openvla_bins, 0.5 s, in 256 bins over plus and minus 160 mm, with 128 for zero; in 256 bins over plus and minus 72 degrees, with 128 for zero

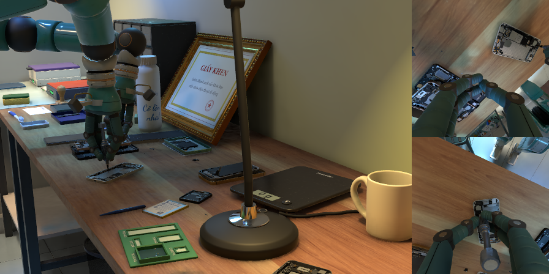R -213 34 1224, 3 97 24, -79 -13 61, 3, tips 0 -9 145, 12 9 146, -12 13 145. L -223 0 1384, -18 98 1, -34 -5 -94, 0, tips 0 6 145, 12 -4 146, -12 -3 146. Base. Camera 391, -2 -97 -25

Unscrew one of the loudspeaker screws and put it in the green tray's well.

126 127 129 131 220 152 0 128 128 128 128 128 128 128 128 128 128 128 128 128 128 128 0 128 128 128 128 128 128 128 128 128 128 128 128
